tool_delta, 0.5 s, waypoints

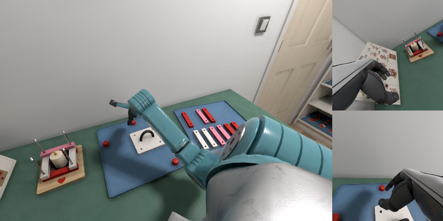R -155 460 539, -41 91 6, 14 0 99, 16, tips 15 26 124, 15 69 126, 6 44 74. L -385 334 65, 0 100 0, 76 0 -64, 50, tips 15 -14 124, 21 -79 125, 4 -79 125. Base. Head -59 37. Camera 559, 0 60 80, 100 0 0

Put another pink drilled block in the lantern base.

R329581447472500562499t500500500i500500500m500499500 L500500500500500500499t500500500i500500500m500500500 B500500500 E501500
